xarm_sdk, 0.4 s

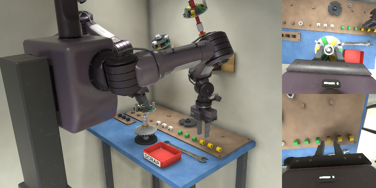R 549 -179 912, 0 0 -100, -13 -99 0, 30. L 427 59 1032, 42 -5 -91, -12 -99 0, 37. Base. Camera -411 -786 1472, 66 68 -31, 70 -71 -5
right.set_servo_cartesian([549.4, -179.0, 911.9, 179.9, 0.0, -7.2])
right.set_gripper_position(232)
left.set_servo_cartesian([426.8, 59.4, 1032.1, -179.9, -24.9, -7.2])
left.set_gripper_position(286)
base.move(0.0, 0.0, 0.0)

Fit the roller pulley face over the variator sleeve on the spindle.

right.set_servo_cartesian([549.4, -178.9, 911.8, 179.8, 0.0, -7.2])
left.set_servo_cartesian([425.9, 59.6, 1018.8, -179.9, -24.9, -7.2])
left.set_gripper_position(1)
base.move(-0.1, 0.1, 0.0)
